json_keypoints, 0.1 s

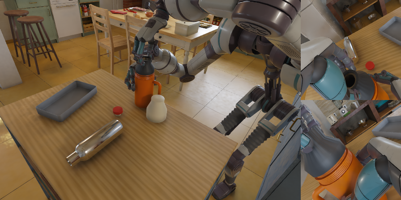R 612 -192 113, 3 92 -40, 100 -3 -1, 88, tips 22 7 154, 30 118 157, 6 112 155. L 615 -186 247, -1 -2 -100, -85 -53 1, 43, tips 22 -26 153, 34 -88 155, 9 -91 155. Base. Camera 922 501 581, -36 -72 -60, -91 41 5
{"right": {"points": [608.4, -301.3, 161.1, 557.9, -189.7, 113.2, 665.5, -193.3, 112.5], "thumb": [22.0, 6.7, 153.8], "index": [29.6, 117.9, 156.9], "middle": [5.9, 111.7, 155.1]}, "left": {"points": [615.7, -183.7, 367.4, 588.3, -202.3, 247.8, 641.9, -168.9, 247.0], "thumb": [21.7, -25.6, 153.2], "index": [34.2, -87.8, 154.6], "middle": [8.6, -90.5, 154.7]}, "base": [0.0, 0.0, 0.000]}

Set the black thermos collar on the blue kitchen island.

{"right": {"points": [607.6, -301.5, 160.9, 565.1, -190.0, 112.9, 657.5, -193.3, 112.5], "thumb": [23.3, 44.7, 148.9], "index": [29.6, 107.3, 158.8], "middle": [6.3, 97.6, 154.0]}, "left": {"points": [615.3, -184.6, 369.2, 602.8, -205.4, 249.2, 627.5, -163.6, 249.2], "thumb": [25.1, -61.2, 143.2], "index": [31.9, -70.2, 150.3], "middle": [8.0, -71.1, 148.2]}, "base": [-0.1, 0.1, 0.000]}
